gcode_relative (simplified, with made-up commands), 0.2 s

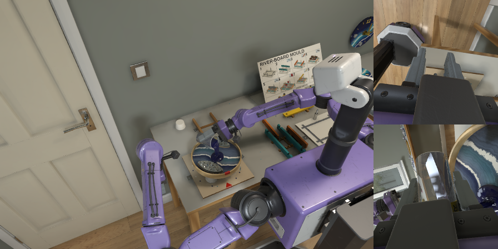R 482 213 984, 13 90 -41, 2 -42 -91, 58. L 331 471 1006, 0 0 -100, 100 -2 0, 35. Base. Camera -248 507 1842, 70 -21 -69, -37 -92 -10

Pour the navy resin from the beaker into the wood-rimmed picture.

T1 G91 G1 X-2.7 Y-0.2 Z0.5 A0.4 B-5.6 C2.2 S55.0
